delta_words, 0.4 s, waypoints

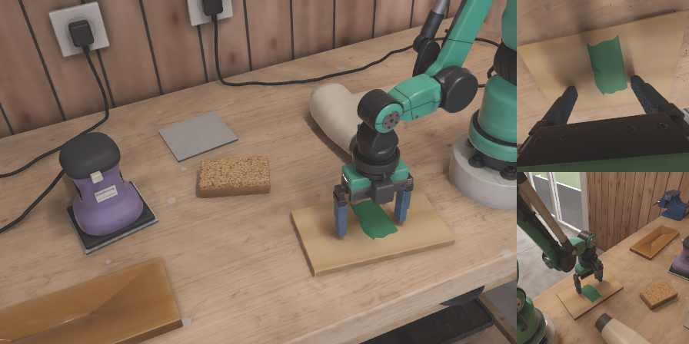R 113 550 529, 0 100 0, 97 0 23, 76. Camera 582, -5 65 76, 100 8 0

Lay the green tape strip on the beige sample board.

R up 5 open 1
